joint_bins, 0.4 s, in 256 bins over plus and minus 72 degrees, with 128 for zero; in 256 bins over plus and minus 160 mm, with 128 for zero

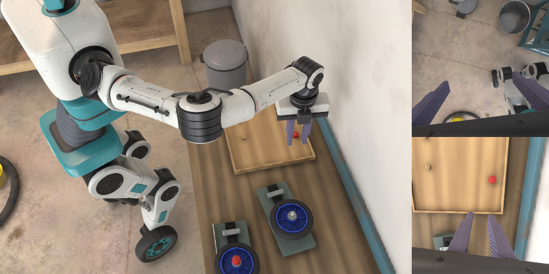R joints -49 110 34 84 -76 76 128, 436 -528 103, -1 -1 -100, 83 -55 0, 30. L joints -7 120 25 126 -57 85 -137, 319 315 253, 0 0 -100, 0 -100 0, 128. Torso joints 324. Base. Camera -67 -951 994, 27 53 -80, 81 -57 -10

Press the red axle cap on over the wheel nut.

113 153 121 118 149 109 129 59 128 128 128 128 128 128 128 255 128 128 128 128
